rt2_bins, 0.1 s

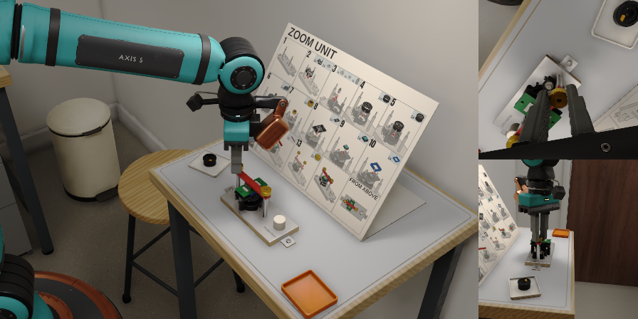R 519 -260 92, -2 1 -100, 71 71 -1, 20. Camera -96 -921 814, 54 57 -62, 72 -69 -1

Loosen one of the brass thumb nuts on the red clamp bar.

0 128 128 128 128 129 171 254
